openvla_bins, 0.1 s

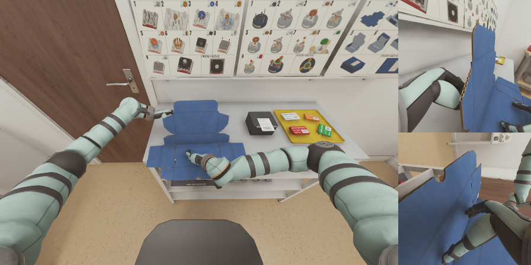R 2 103 611, 16 -11 98, -98 -15 14, 81, tips 13 -11 103, 17 88 104, 3 90 105. L -102 -34 619, 66 74 13, -59 62 -52, 1, tips 12 -33 104, 18 -47 105, 3 -47 105. Base. Head 0 45. Camera 549, 0 -65 -76

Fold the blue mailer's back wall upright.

128 127 130 132 118 121 224 128 128 128 129 127 128 128 128 128 129 133 122 131 125 134 12 128 128 128 128 128 128 128 128 128 128 128 128 128 128
